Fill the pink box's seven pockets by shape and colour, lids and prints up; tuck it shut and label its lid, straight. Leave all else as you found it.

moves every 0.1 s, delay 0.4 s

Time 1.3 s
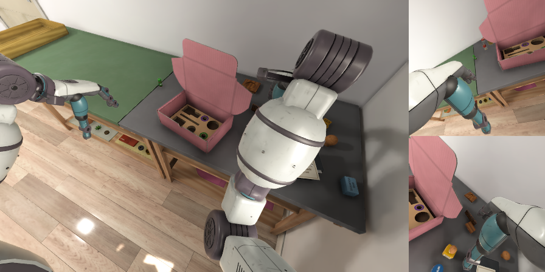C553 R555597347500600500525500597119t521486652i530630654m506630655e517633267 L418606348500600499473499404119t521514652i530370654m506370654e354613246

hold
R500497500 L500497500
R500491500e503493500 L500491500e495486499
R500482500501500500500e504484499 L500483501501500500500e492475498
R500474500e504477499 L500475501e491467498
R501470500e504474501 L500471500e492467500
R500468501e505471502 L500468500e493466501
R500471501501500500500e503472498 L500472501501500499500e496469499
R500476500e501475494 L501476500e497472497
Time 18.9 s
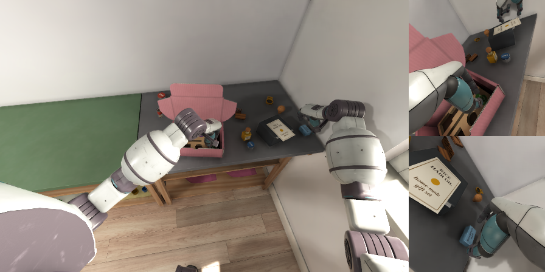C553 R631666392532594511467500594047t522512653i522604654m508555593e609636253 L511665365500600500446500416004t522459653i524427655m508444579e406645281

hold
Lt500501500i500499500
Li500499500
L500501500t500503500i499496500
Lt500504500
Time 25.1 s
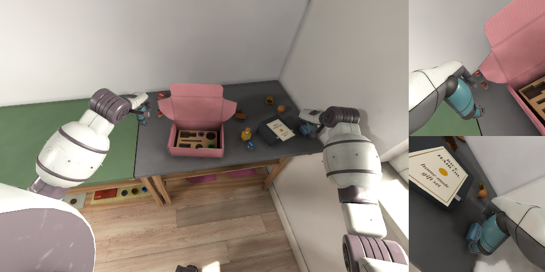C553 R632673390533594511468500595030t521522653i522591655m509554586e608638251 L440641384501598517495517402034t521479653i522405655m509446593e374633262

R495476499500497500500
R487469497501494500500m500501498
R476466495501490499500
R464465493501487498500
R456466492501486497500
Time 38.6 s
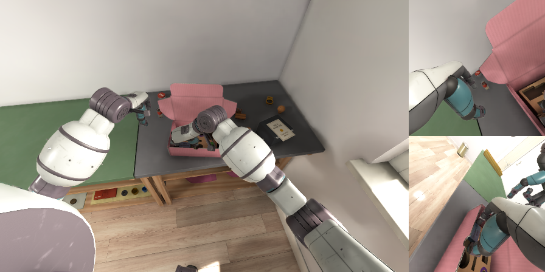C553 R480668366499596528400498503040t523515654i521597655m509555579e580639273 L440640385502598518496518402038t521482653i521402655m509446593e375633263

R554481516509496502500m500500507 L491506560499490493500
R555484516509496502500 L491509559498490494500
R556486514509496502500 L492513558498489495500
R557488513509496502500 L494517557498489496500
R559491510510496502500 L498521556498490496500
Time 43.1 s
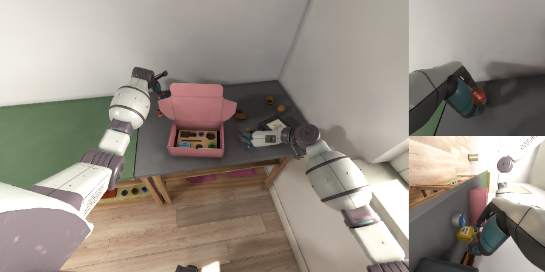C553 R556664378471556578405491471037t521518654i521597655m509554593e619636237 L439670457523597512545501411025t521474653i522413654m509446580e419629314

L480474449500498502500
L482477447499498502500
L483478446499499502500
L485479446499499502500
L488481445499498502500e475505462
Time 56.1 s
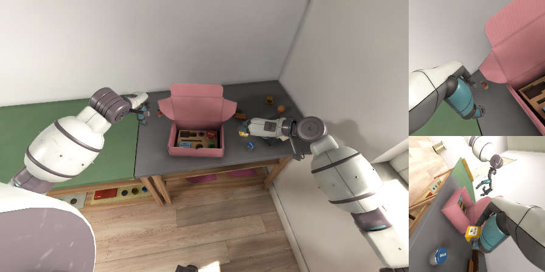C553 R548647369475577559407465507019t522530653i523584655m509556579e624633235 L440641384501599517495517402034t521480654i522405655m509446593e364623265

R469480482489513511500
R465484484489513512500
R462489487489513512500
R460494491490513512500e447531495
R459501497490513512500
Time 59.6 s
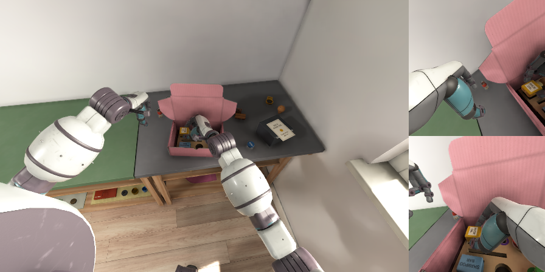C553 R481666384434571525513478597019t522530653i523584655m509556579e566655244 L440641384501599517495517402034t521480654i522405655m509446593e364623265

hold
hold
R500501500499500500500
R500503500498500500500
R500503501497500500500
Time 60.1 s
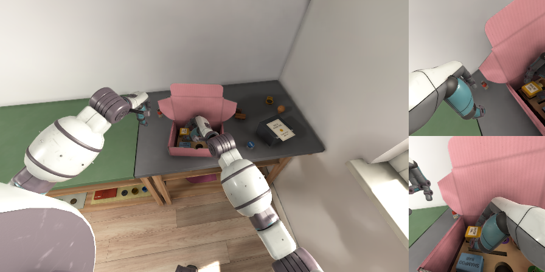C553 R481668384434571525513478597019t521530653i523584655m509556579e566656244 L440641384501599517495517402034t521480654i522405655m509446593e364623265

R500503501497500500500
R500503501
R500504501498500500500t500507499i501493499
R500503501498500500500t500502500i500498500
Rt499499500i500500499
Ri500500499
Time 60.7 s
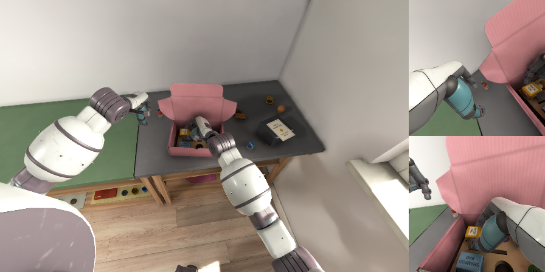C553 R481669384434572523513481597019t522530653i523584655m509556579e566655245 L440641384501599517495517402034t521480654i522405655m509446593e364623265

Rt499498500
Rt499497500i500501500
Rt499495500i500502500
Rt498493500i499504500
Rt498492500
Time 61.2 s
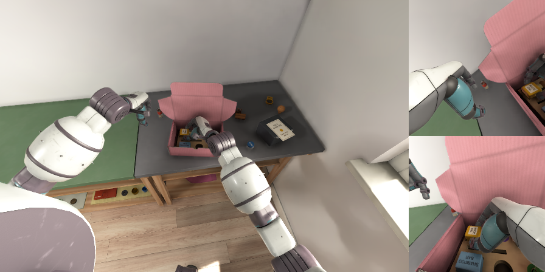C553 R481669384434572521513483598019t523531653i523585655m509556579e566655246 L440642384501599517495517402034t521480654i522405655m509446593e364623265

Rt497492501i499504500
Rt497492501
Rt497492501i500504500
R500502500t496492501
Rt498496500
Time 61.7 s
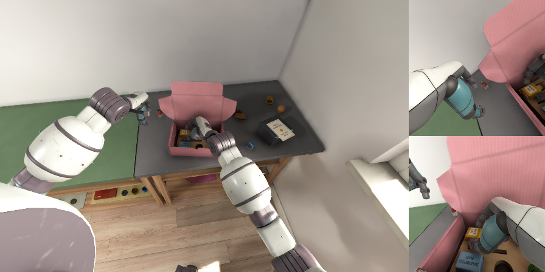C553 R481670384434572521513483598023t523529652i522588655m509556579e566655246 L440641384501599517495517402034t521480654i522405655m509446593e364623265

R500501499t499499500
Rt499500500
R500501498i500501500
Ri499500500
Rt498499500i499499500
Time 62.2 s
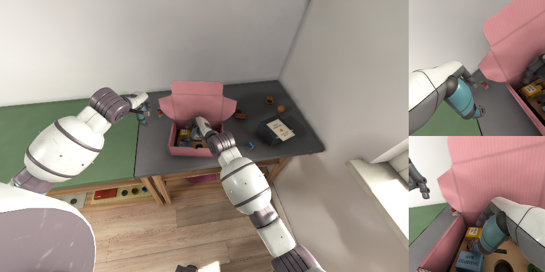C553 R481670384434572521513483598029t522523653i522590655m509556579e566655245 L440641384501599517495517402034t521480654i522405655m509446593e364623265

hold
Ri500499500
Ri500498500
R501497499e505499502 L501499498500501500500
R502489498500501499500e512497504 L503496496500503501500
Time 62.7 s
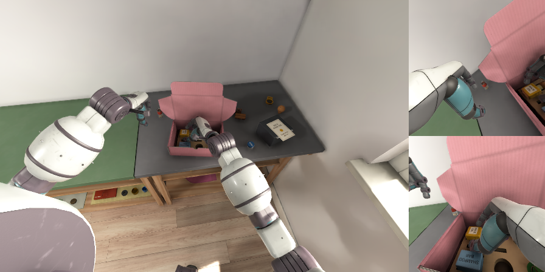C553 R481670383434572521513483598027t522525653i522591655m509556579e566655245 L440641384501599517495517402034t521480654i522405655m509446593e364623265

R508480493501504497500i500498500e513498500 L507495490499506501500
R517473485501507494500t501501500e516499493 L513496482498510502500
R526473476501510491500i500501500m500499506e526499488 L522500472496513503500
R535470472502512489500m500500507e530498486 L531502466495516503500
R541470473502513489500t501503500i501496500m500499513e522500482 L541503467495518503500
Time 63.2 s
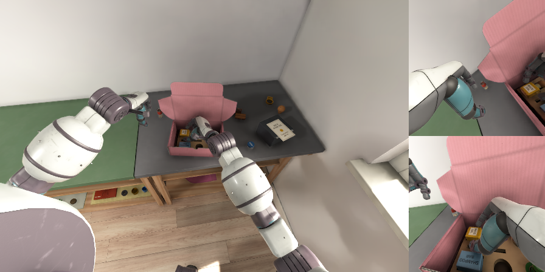C553 R482667383435573522514483598028t520524653i522589655m509556579e568655245 L440640383501599517492517402034t521480654i522405655m509446593e363622265

R545472476502513489500t500505500e513502480 L548503471495518503500
R548474482501513490500t500505500i500495500e512501484 L552502479495516502500
R551477487500512490500t500504500i500496500e515498490 L555501486495514501500
R553478494500510491500t500504500e519495496 L557501492496513501500
R555481498499509491500t500504500e522493499 L558501495497513501500
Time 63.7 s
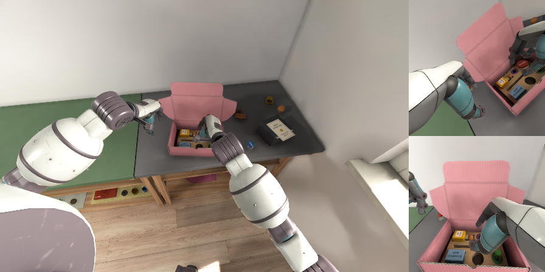C553 R498653371452581535529477593024t521526653i523587655m509554590e579654239 L454641369499599511467510406034t521480654i522405655m509446593e359618266

R556483503499508492500i500496499m500500499e525491503 L558503497497512500500
R555484506499506493500t500501500i500499500m499500500e527489505 L558504499497511500500
R555486508498505493500t500501500i500499500e529488506 L557507501498511500500
R556487509498505493500i500501500e529486506 L557508503499511500500
R556488510498505494500i500501500e529485506 L556510504499511499500
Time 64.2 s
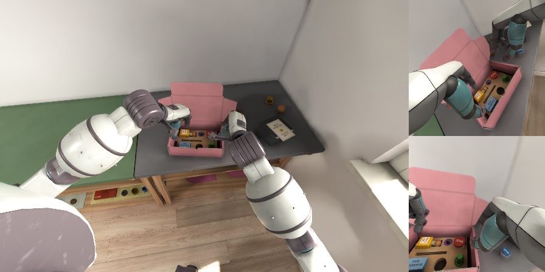C553 R525642367473587542541471586015t521533653i523582655m509554593e587653233 L482641362498600505445503417034t521480654i522405655m509446593e373625281

R556490511498505494500m501500500e530484505 L555512504498511499500
R556492511497504493500 L555514504499510499500
R557493511497503493500 L555515505499510499500
R557496509497503493500 L555517505499510499500
R557499508497502492500e531481498 L554518506499510499500
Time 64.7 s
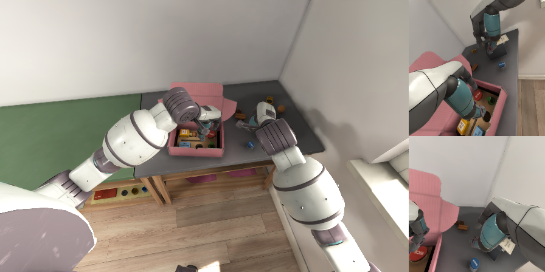C553 R553636371486590542545469583013t522534653i523581655m508554593e601647236 L510645362498600502430501429034t521480654i522405655m509446593e395632295

R556501507496502491500e531479498 L553520505500510499500
R556505505496502491500e528480496 L552522506500510499500
R548508504496502491500e521485495 L547522506500510499500
R538512503496503491500e514490496 L539522505500508499500
R524514502497503492500 L527521503500506498500
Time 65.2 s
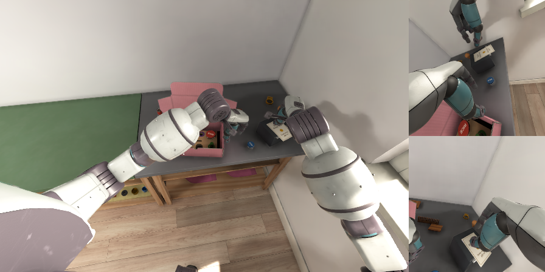C553 R583634375500593537545467583013t522534653i523582655m509554593e616638237 L538653364499600500418499442034t521480654i522405655m509446593e417636304

R513516501 L514519502
R503514499500501497500 L504515501500501499500
R500507499 L500507500
R499501500 L500501500
hold
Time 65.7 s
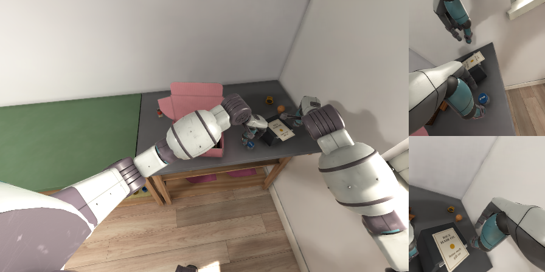C553 R603639376514594530544467583013t522534653i523582655m509554593e625631235 L558664366500600500411500454034t521480654i522405655m509446593e434637309

hold
hold
L500506500
L500512500t500498500i500502500
L501517500t500494500i500505500
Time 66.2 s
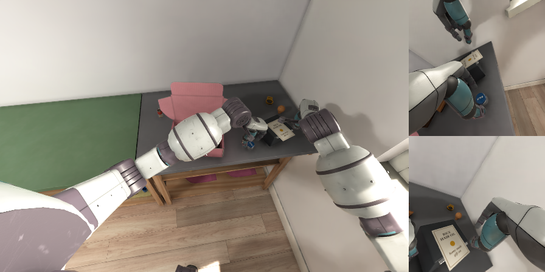C553 R604642376516594531544465583013t522534653i523582655m509554593e625632234 L559667367500600500411500455034t521480654i522405655m509446593e435637308

L500515501t500491500i501508500
L500509500t500490500i500505500
L500503500t500495500i500505500
L500500500t500496500i500505500
Lt500498499i500504499
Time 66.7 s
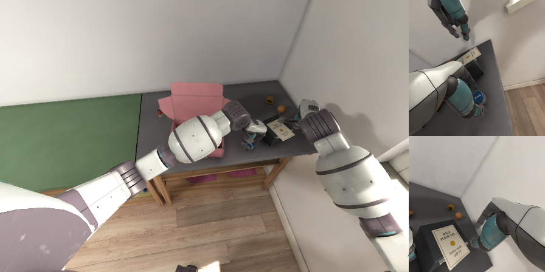C553 R604642376516594531544465583013t522534653i523582655m509554593e625632234 L559671367500600500411500455029t521476654i522408655m509446593e435638307

Lt500499500i500501500
Lt500496500i500503500
hold
Lt500498500i500501500
Lt500497499i500503499
Lt500493498i501506498m500500497
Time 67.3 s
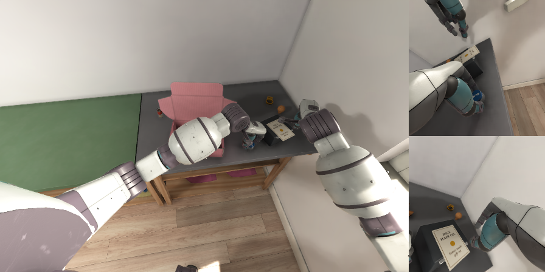C553 R604642376516594531544465583013t522534653i523582655m509554593e625632234 L559673367500600500411500455017t521468653i523416654m509446593e435639306

Lt500491498i501509498m500501496
hold
Lm500500496
Lt501492498m500500496
Lm500500496
Lm500500496
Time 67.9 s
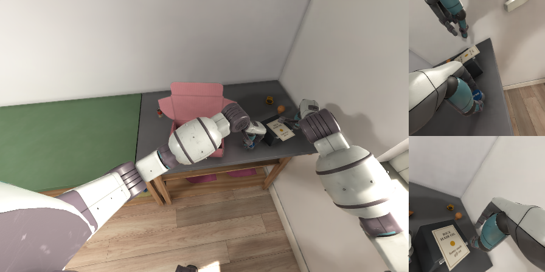C553 R604642376516594531544465583013t522534653i523582655m509554593e625632234 L559673367500600500411500455014t521466653i523417654m509446589e435639306

hold
L500495500m500500496
L500487500
L497477501
L491470501m500499498
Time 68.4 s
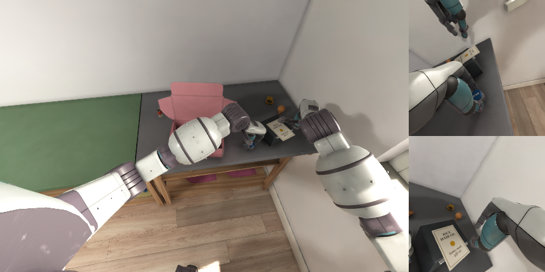C553 R604642376516594531544465583013t522534653i523582655m509554593e625632234 L559673367500600500411500455014t521466653i523417654m509446583e435639306

L481467502
L471465503
L460467505
L454471505
R500500500 L450478505
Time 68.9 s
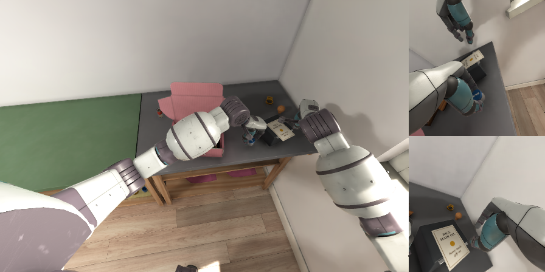C553 R604642376516594531544465583013t522534653i523582655m509554593e624632234 L556663367500600500411500454014t521466653i523417654m509445579e434637308

L447486505
L445495503
L444503499
L445507495
L447510491
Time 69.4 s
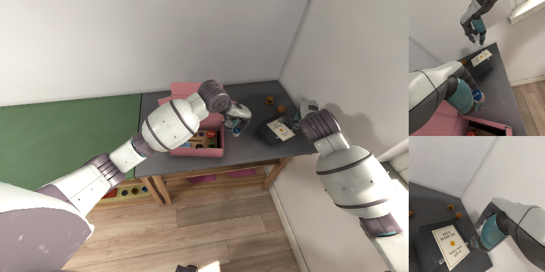C553 R604642376516594531544465583013t522534653i523582655m509554593e625632234 L536649369500600501411501455014t521466653i523417654m509445579e418632310

L452514488
L458517488
L469520490
L480525493
L490527496
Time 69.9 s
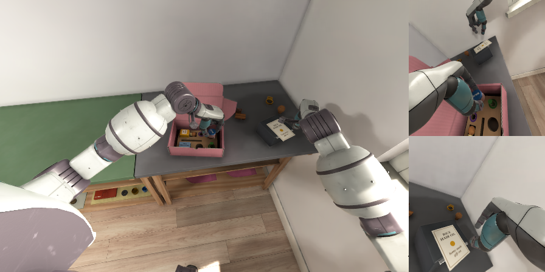C553 R604642376516594531544465583013t522534653i523582655m509554593e625632234 L508652368500600500411501454014t521466653i523417654m509445579e394627301

L496524499
L499516500
L500508500
hold
hold
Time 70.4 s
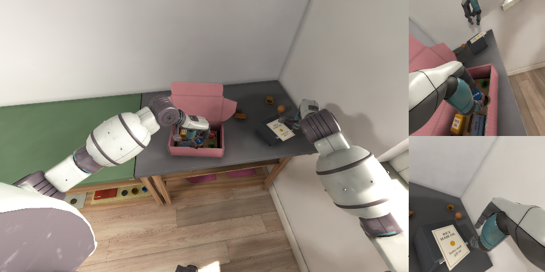C553 R604642376516594531544465583013t522534653i523582655m509554593e625632234 L497663364500600500411500454014t521466653i523417654m509445579e380625291

hold
L501502501
L501503501
L501504501
L500504501
L500505500
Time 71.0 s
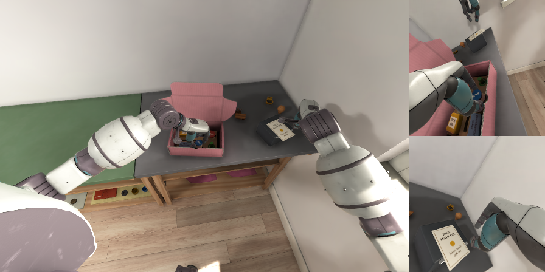C553 R604642376516594531544465583013t522534653i523582655m509554593e625632234 L496666364500600500411500454014t521466653i523417654m509445579e380626289

L500505500
L500505499
L500505500
L500504500
hold
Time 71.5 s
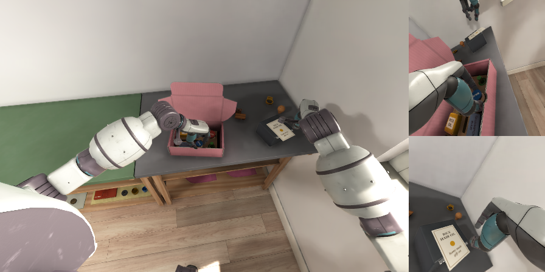C553 R604642376516594531544465583013t522534653i523582655m509554593e625632234 L497668364500600500411500454014t521466653i523417654m509445579e381627289

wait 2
L499502500
hold
Lt501494499i501506499m500499500
Lt500498500i500502500m500499500
Lt500501500i500499500m500501500
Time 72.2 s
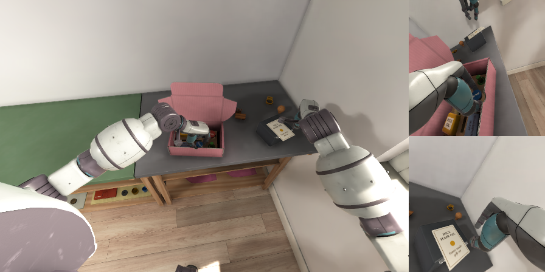C553 R604642376516594531544465583013t522534653i523582655m509554593e625632234 L497669365501600500411501454014t521466653i523417654m509445579e381627289

Lm500501500
Lt500501500i500499500
Lt500501500i500498500
Lt500503500i499496500
Lt500505500i499494500
Lt500506500
Li499495500
hold
Lt500502500
L500502500
